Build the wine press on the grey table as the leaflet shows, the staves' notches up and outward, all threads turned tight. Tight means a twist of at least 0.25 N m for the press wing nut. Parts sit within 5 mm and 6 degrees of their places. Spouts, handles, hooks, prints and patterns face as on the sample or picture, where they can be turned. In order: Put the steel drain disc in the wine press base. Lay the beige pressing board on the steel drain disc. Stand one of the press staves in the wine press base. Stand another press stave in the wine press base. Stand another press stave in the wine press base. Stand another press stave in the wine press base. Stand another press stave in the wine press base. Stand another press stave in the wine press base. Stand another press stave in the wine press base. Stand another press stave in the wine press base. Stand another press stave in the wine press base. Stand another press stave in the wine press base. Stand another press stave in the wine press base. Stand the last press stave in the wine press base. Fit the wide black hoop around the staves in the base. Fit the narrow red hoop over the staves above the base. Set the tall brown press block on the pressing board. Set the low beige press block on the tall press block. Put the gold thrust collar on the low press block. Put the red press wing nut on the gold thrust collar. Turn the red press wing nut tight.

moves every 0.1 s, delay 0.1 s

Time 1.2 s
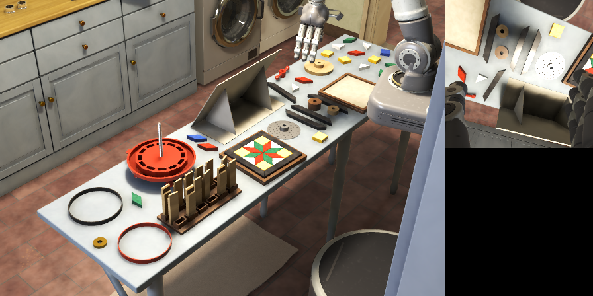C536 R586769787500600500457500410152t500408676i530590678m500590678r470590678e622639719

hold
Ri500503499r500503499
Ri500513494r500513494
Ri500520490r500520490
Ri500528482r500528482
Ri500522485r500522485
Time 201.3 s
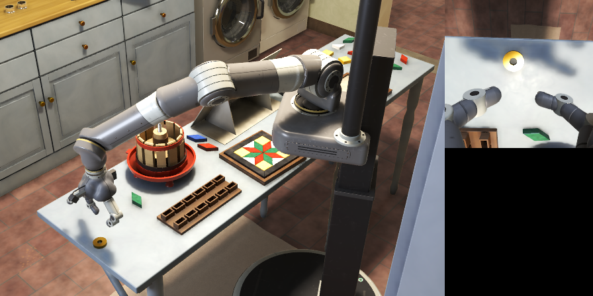C536 R407828605500600501425499566048t500462665i530624657m500533660r470624658e491708603

R495524491499495501500t500502494m500501500r500502499e496522502
R499512497i500502498m500501500r500501500
hold
R500499501t500500499r500499501
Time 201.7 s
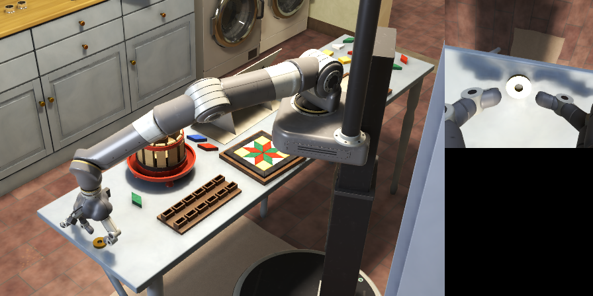C536 R404839599500600501419500558048t500463660i530620661m500534660r470626656e488719604

R500500501t500500499
R500502501
R500509501
R500516501
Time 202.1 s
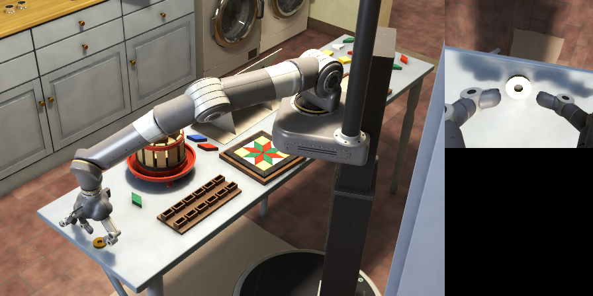C536 R404839599500600501419499558049t500463659i530623658m500535660r470625657e488719604

R500518501
R500514501500499501500
R500507500
hold
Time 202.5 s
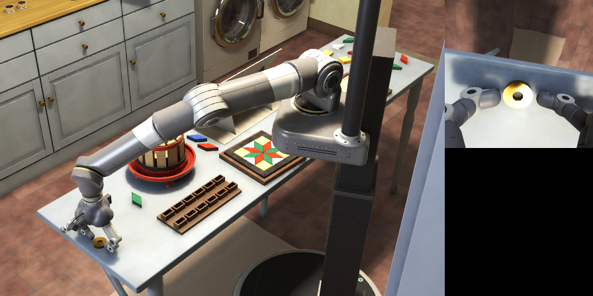C536 R404846600499600501419499558049t500463658i530623658m500535660r470625657e488724605

hold
Rt500504500i500502498m500495500
hold
Rt500504500
Rt500503500i500502498m500495500
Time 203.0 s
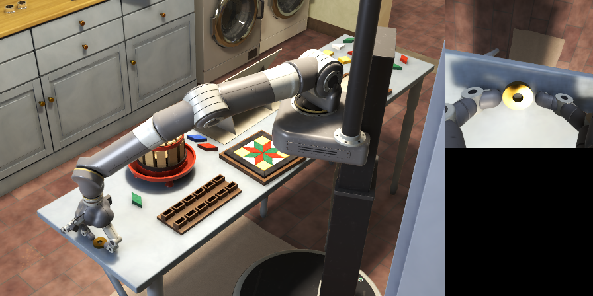C536 R404846600499600501418499558044t500465658i530623659m500532660r470625657e488724605

Rt500506500m500495500
Rt500501500m500499500
Rt500507498i500501499m500490496r500498501
Rt500513494i500498502m500480490r500495504
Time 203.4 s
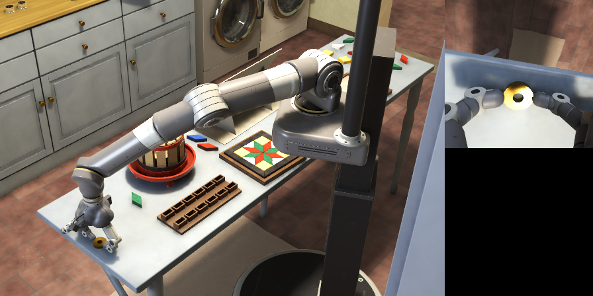C536 R404846600499600501418499558038t500468658i530622660m500529661r470625657e488724605

Rt500518492i500494505m500472485r500492507
Ri500492506r500492506
R501501500t500518492i500491506m500473486r500493505
Rt500519491i500493505r500493505
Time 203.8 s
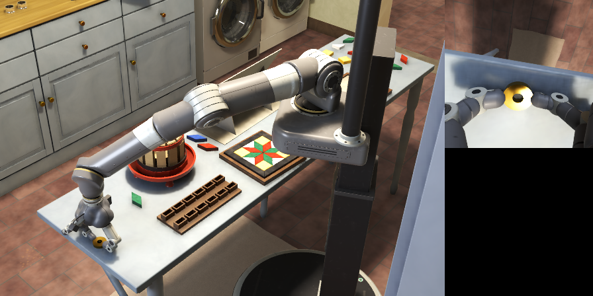C536 R404846600499600501418498558034t500469658i530617664m500527659r470617664e488724605

Ri500495504r500492505
Ri500496503r500492505
Ri500496503r500492505
R502501500
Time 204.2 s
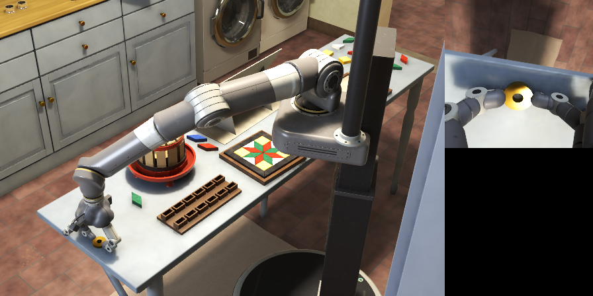C536 R403846600497600502418497558034t500470658i530613667m500527659r470612667e488723604

R502499500r500492505
R502496500
R501492501r500492505
R503485508m500474487r500492505
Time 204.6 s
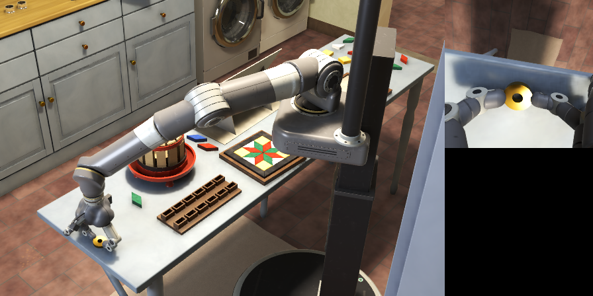C536 R404845600498600502418497558033t500470658i530610669m500526659r470608670e488722604

R508477519499501498500
R513472530
R517472538499500499500
R518473543499500498500
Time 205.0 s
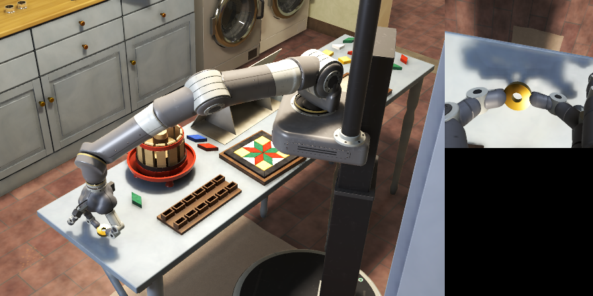C536 R407836607499600500419499558032t500470659i530608670m500525659r470600674e489711605

R519473545499500498500e502465514
R519473545499500498500
R519473544
R519474544500500498500
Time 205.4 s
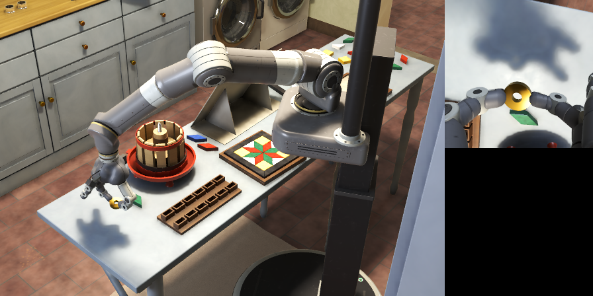C536 R416823629501600498419502558032t500470659i530608670m500525659r470600675e491689614

R518474544500500497500
R518474544499500498500
R519474545499500498500
R519474545e506478520
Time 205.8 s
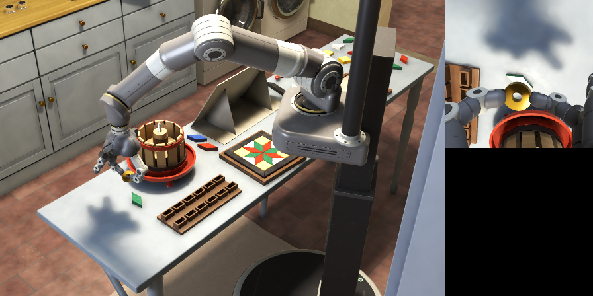C536 R424813646503600497419504558032t500470659i530608670m500525659r470600675e492680622

R518474544500500498500e507480519
R518474543500500498500e507480521
R519474544499500498500e507481522
R519474544499500498500t500518489m500476488
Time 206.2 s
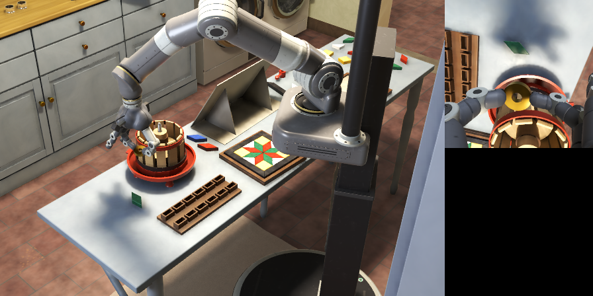C536 R432801665504600496419506558032t500470659i530608670m500525659r470600675e496669631

R518474544500500498500
R518477543499500498500
R518482543499500498500
R515494535
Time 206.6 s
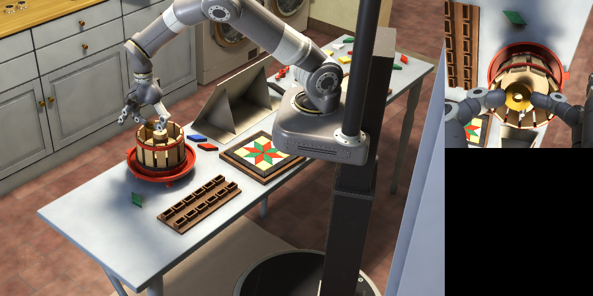C536 R440790685506600494419508558032t500470658i530608670m500525660r470600675e499662642

R508510518
R502515505
R500508501
R500501500
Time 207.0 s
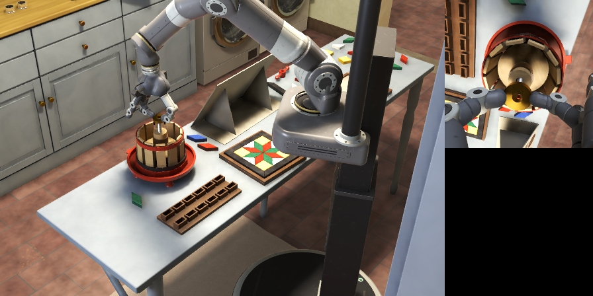C536 R444792694508600494419510558032t500471658i530608670m500525660r470600675e498662648

hold
hold
R500502499497500500500
R501505499494500501500
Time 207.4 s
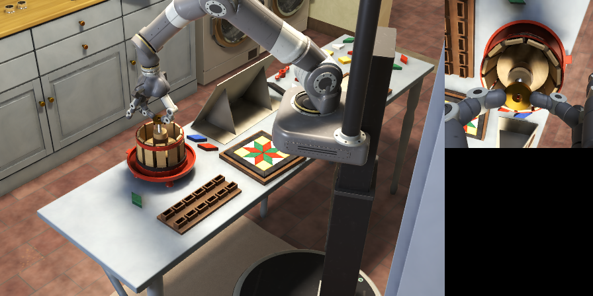C536 R444793694508600494419510558032t500471658i530608670m500525660r470600675e498662648

R500508500
R500511500
R500515499
R500516500
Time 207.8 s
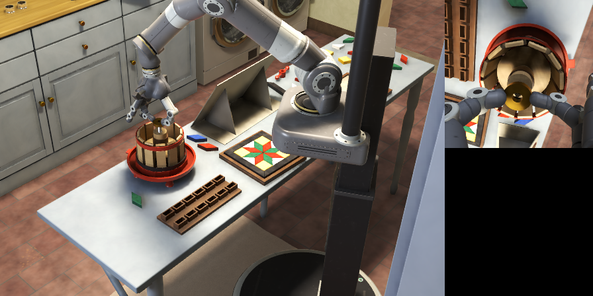C536 R445796694507599489419512557032t500471658i530608670m500525660r470600675e496664651

R500514501e493509500
R500511500e494507499
R500506499500500501500e497503500
hold
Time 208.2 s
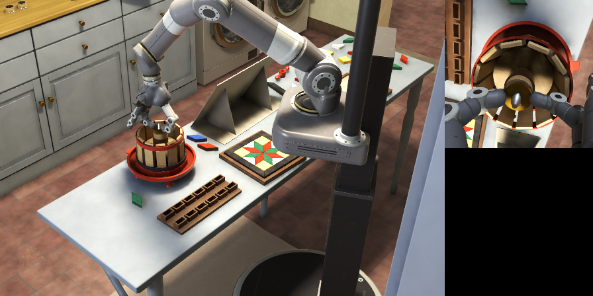C536 R444803694507599489419512557032t500471658i530608670m500525660r470600675e493668651

hold
hold
Rt500514493m500481492
R500502500t500505498m500493498
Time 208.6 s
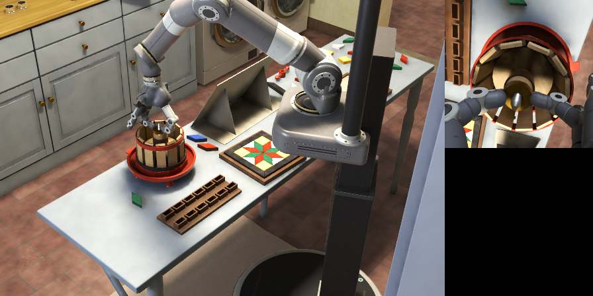C536 R444803694506599489419512557032t500471658i530608670m500526660r470600675e493668652

R500501500t500499500m500501500
R500499500t500497500m500502500
R500489500t500496500m500503500
R501475500t500495500m500504500
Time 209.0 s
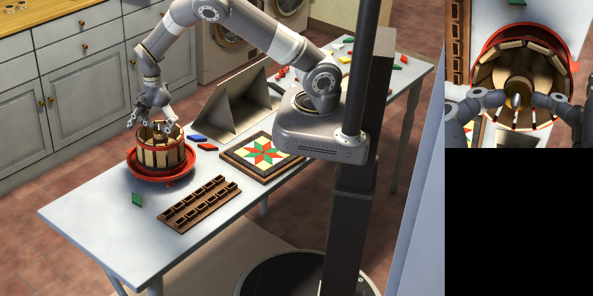C536 R444803694506599489419512557034t500470658i530608670m500527660r470600675e493668652

R501461500t500495500i500508494m500506500r500512493
R500455500i500511492r500518488
R500462500i500509493r500517488
R500474500t500499500r500510492
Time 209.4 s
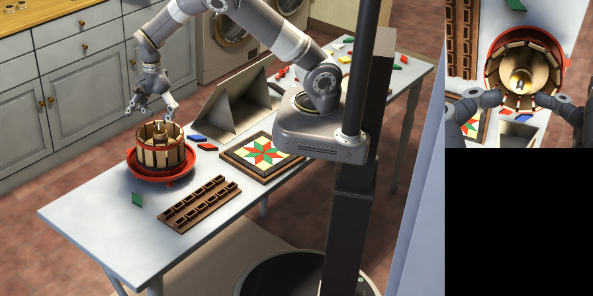C536 R445788694506599489419511557044t500465658i530612667m500532660r470610669e500659650

R500488500i500505496r500509492
Rr500508493
R500500501i500505496r500508493
Ri500505496
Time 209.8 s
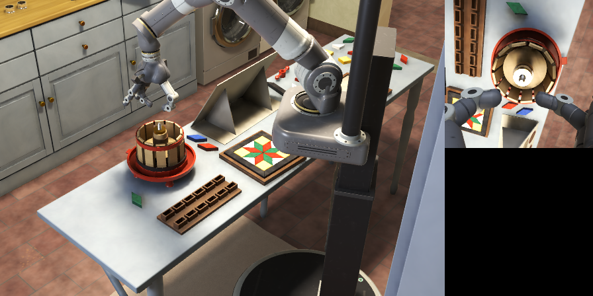C536 R445781694506599489419511557046t500464658i530618663m500533660r470616664e503656650

Ri500505495r500507494
R500500500r500506494
Ri500505496r500505496 B500500502
Ri500503497r500505496 B500500508
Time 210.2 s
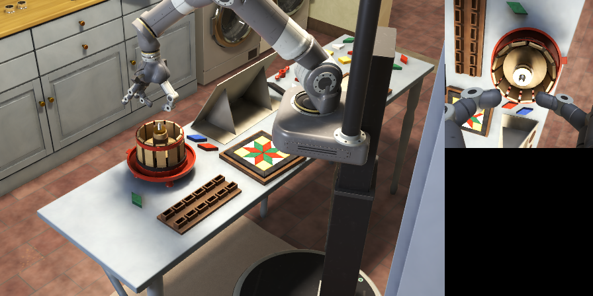C536 R445781694506599489419512557046t500464658i530620661m500533660r470620661e503656650

Rr500503497 B500500517
Ri500505496r500503497 B500500526
R500500498i500503497 B500500535
B500500543
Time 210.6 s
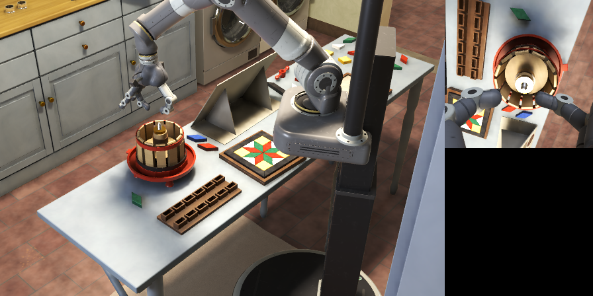C536 R443781688507599489416512553046t500464658i530620661m500533660r470623658e504656646

Ri500505496 B500500551
Ri500503497 B500500557
B500500563
R500500499i500505496 B500500568
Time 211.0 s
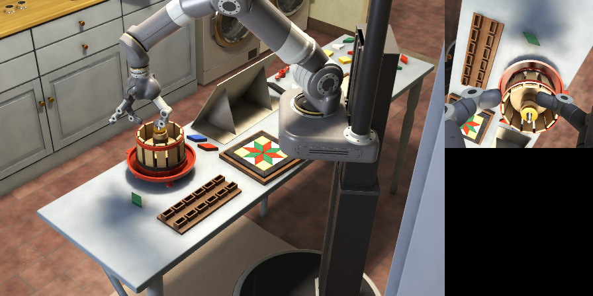C536 R439781665508599490409512540046t500464658i530621660m500533660r470624657e506656634

Ri500505496 B500500573
B500500576
B500500578
B500500580
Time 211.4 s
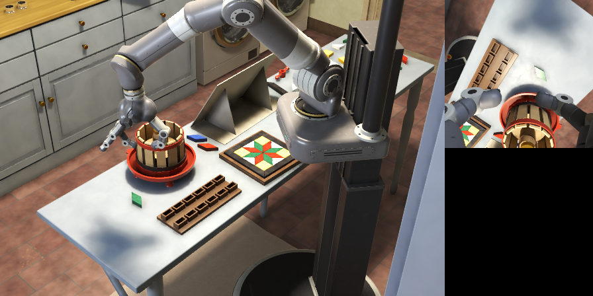C536 R440781633510599492403512519046t500464658i530624658m500533660r470624657e512656617

B500500580
B500500580
B500500578
B500500576
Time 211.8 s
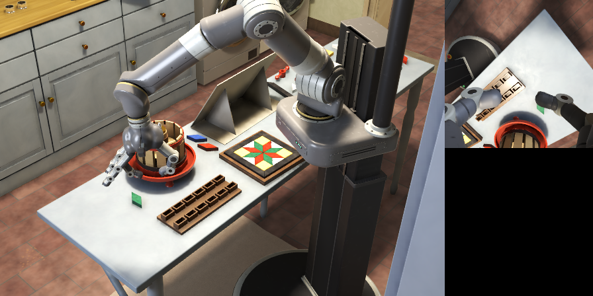C536 R449781598512599495401512495046t500464658i530625657m500533660r470624657e523656600

B500500572
B500500568
B500500562
B500500555
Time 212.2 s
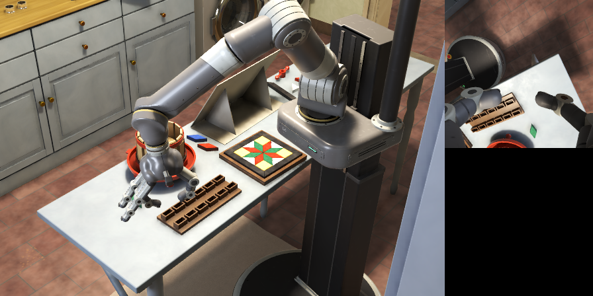C536 R465781569513599498405512473046t500464658i530625657m500533660r470624657e536656588

B500500549
R499500501 B500500541
B500500533
B500500525
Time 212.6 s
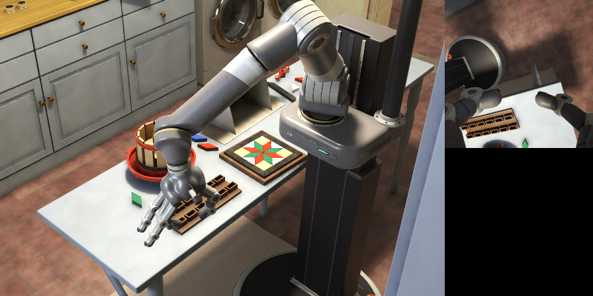C536 R479781552513599500410512458046t500464658i530625657m500533660r470624657e546656581

B500500517
R499499501
B494500501
R499500501 B482500499
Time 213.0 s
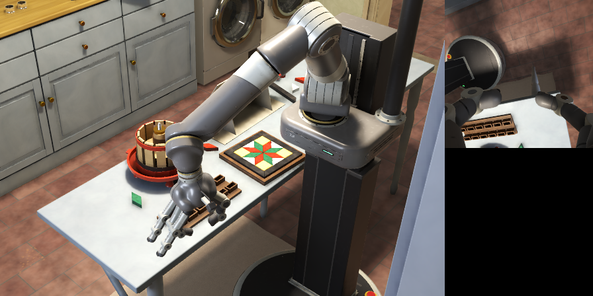C536 R485781546513599501412511453046t500464658i530625657m500533660r470624657e550656579

B468500500
B456500500
B447500500
B443500500
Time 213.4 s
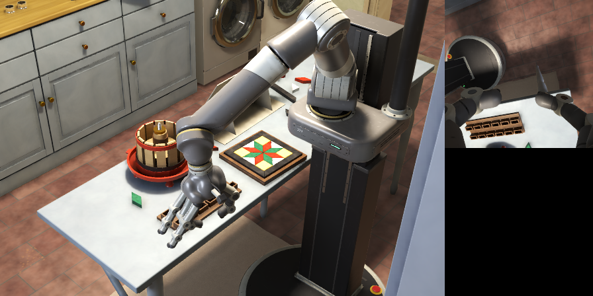C536 R493781556513599501412512453046t500464658i530625657m500533660r470624657e559656589

B443500500
B446500500
B454500500
B465500500
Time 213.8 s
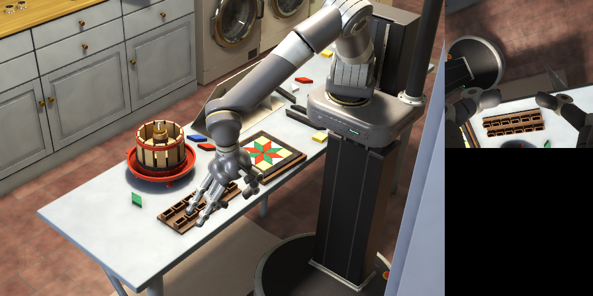C536 R510780575513599500412511453046t500464658i530625657m500533660r470624657e575656607

B479500500
B492500499
B500500494
B501500485
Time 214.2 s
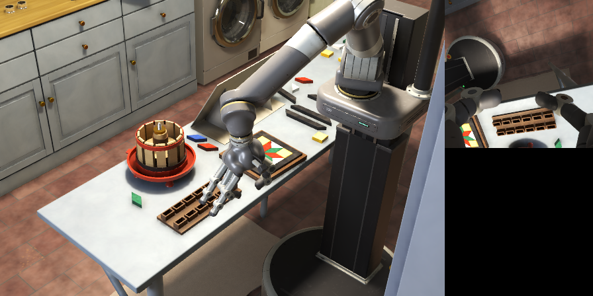C536 R517780583513599500412511453046t500464658i530625657m500533660r470624657e582656615

B501500475
R499499502 B500500466
B500500457
B500500449
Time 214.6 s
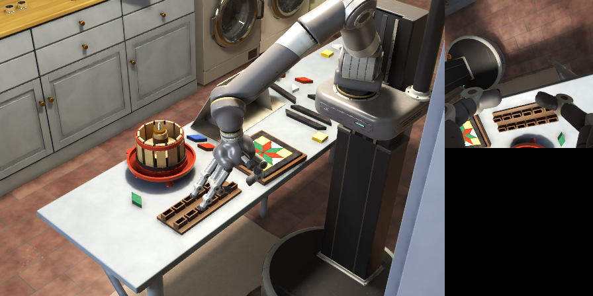C536 R509780590513599500409511460046t500464658i530625657m500533660r470624657e577656617

R500500501 B500500442
B500500437
B500500431
B500500427
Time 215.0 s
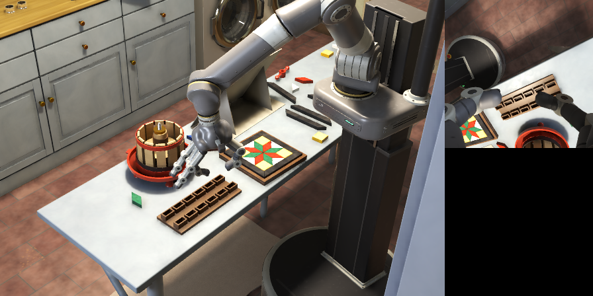C536 R493781610513599498404512476046t500464658i530625657m500533660r470624657e565656625

R499500501 B500500424
B500500422
R500500500500501500500 B500500420
B500500420
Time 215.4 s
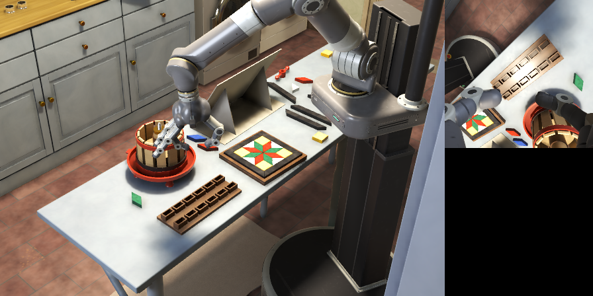C536 R478781641512599495401512499046t500464658i530625657m500533660r470624657e552656639

B500500422
B500500424
B500500428
B500500432
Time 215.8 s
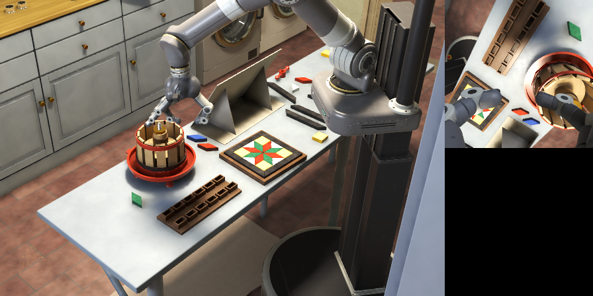C536 R471781675510599492404512524046t500464658i530625657m500533660r470624657e542656656

B500500438
B500500444
B500500452
B500500460
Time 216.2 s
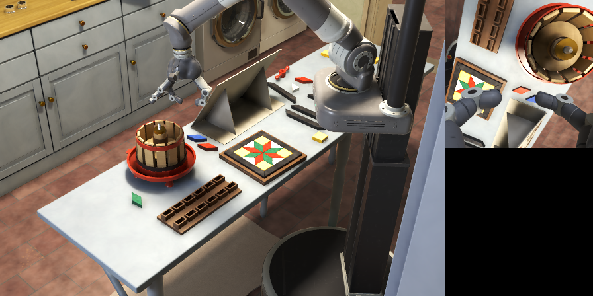C536 R471781704508599490410512542046t500464658i530625657m500533660r470624657e537656671

R500500499500499500500 B500500468
B500500477
R500499499 B500500487
R500499498
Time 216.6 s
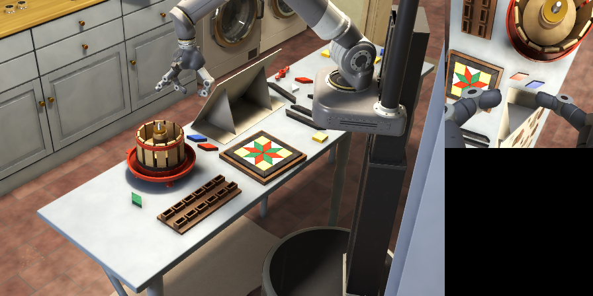C536 R473781718507599489414512550046t500464658i530625657m500533660r470624657e535656679

hold
hold
hold
hold
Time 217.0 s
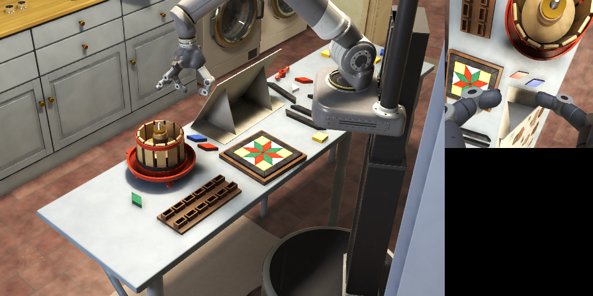C536 R474780719507599489415512551046t500464658i530625657m500533660r470624657e536656680

Rt500497505m500504504
Rt500486514m500518514
Rt500461520m500539519
Rt500453515m500549513
Rt500459505m500533505
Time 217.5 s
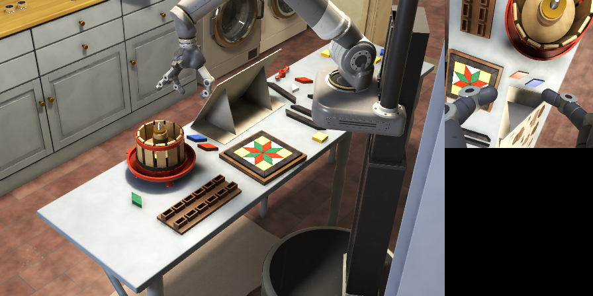C536 R474780719507599489415512551079t500450671i530625657m500552674r470624657e536656680

Rt500476498m500520498
Rt500489497m500508499
Rm500505499
Rt500499499m500498500
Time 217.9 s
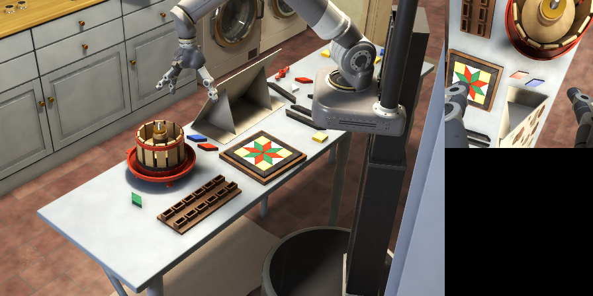C536 R474780719507599489415512551152t500410677i530625657m500589678r470624657e536656680

R502492503t500509500m500488500
R506482509t500511500m500488500
R514478521t500511499m500489499
R522481535501501501500t500509499m500489499
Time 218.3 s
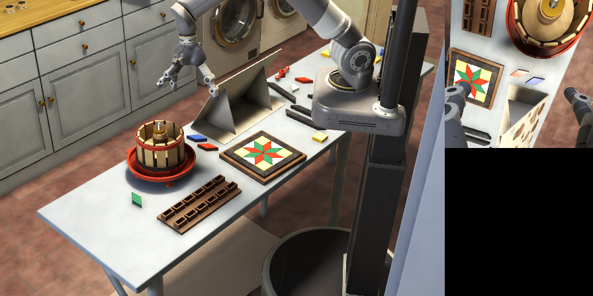C536 R475777720507599489415512551141t500416677i530625657m500580679r470624657e538654681

R527487543t500507500m500489500
R529492546501501500500t500506500m500488500
R529497546501501500500t500506500m500487500
R529499547501500501500t500507500m500488500e503497518
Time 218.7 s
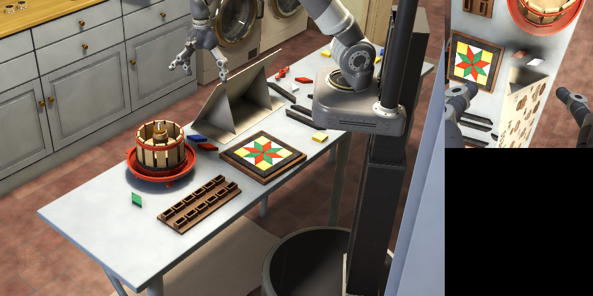C536 R486770738506599490415510552119t500425676i530625657m500567678r470624657e543649688

R530499547501500501500t500508499m500488500
R530499547502501500500t500509499m500488500
R529500546502501500500t500509500m500488500
R529500546t500509500m500488500
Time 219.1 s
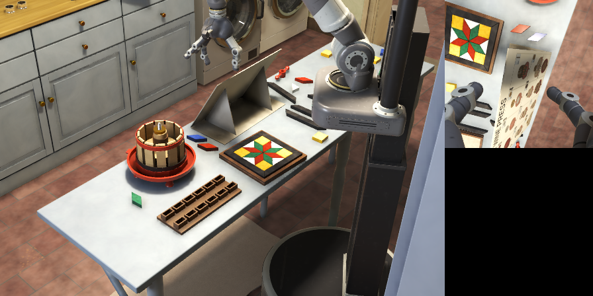C536 R499770759504600492416508553096t500434676i530625657m500552678r470624657e545648697

R530499547502501501500t500510500m500488500
R530499547t500510500m500488500
R529499546501501501500t500510500m500488500e499507523
R529500546502501501500t500511500m500495500
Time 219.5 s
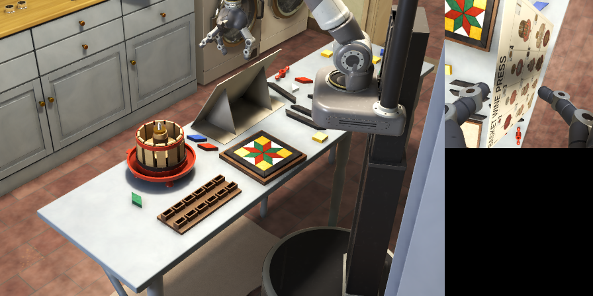C536 R512770780503600493416506554072t500444676i530625657m500538678r470624657e546649708

R529500546t500512500m500495500
R530499546t500512500
R530500547502501501500t500512500
R529500547t500512500
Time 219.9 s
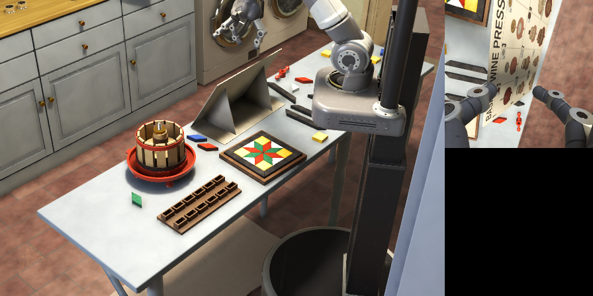C536 R525770800502600495416505555052t500456676i530625657m500531678r470624657e546653721

R529499546502501501500t500504499i500499501m500492498r500499501
R529499546t500501500i500500499m500499500r500501500
R530500546502501501500t500503499i500500499m500497499e505516532
R530500546t500512497i500497502m500487496r500496504
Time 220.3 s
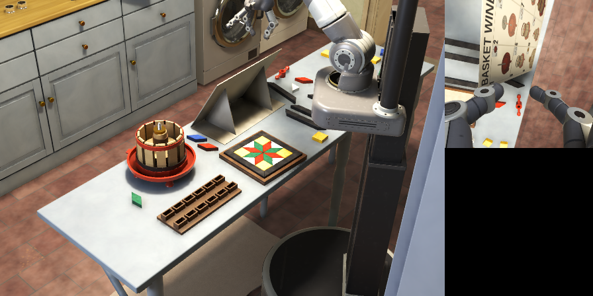C536 R538769821501600497417502556039t500464676i530624658m500526677r470625657e549658735

R529500546502501501500t500504500i500501499m500503501r500499501
R529500547
R529504546502501501500r500502498
R529509545
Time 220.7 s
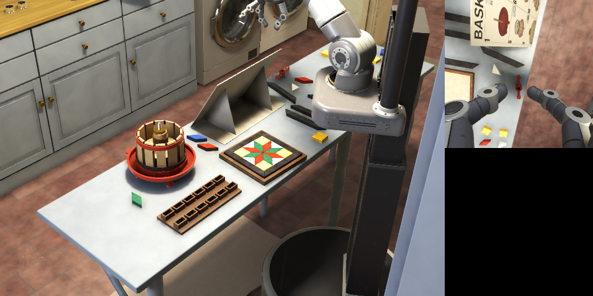C536 R551770842500600498418501557033t500470675i530623657m500526677r470623658e553667751

R527517542502500501500
R525527539502501501500r500502498
R520537532502501501500r500503497e511536528
R514545524
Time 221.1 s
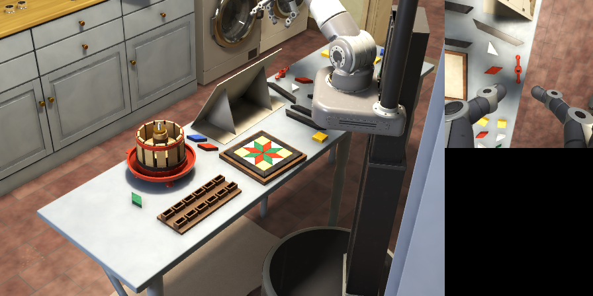C536 R563777861499600499418499558038t500469676i530624657m500529678r470622659e562680767

R508551515
R505554508
R502555503
R499555501
